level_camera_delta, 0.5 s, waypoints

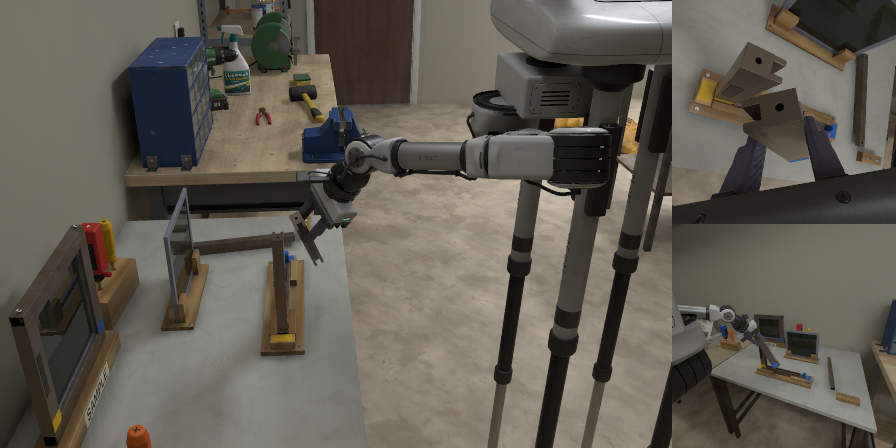R -69 605 1177, -54 80 28, -44 -54 71, 35. Base. Camera 852, -1 45 89, 100 1 0

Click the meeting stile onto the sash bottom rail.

R466494651447529525465 B500500500
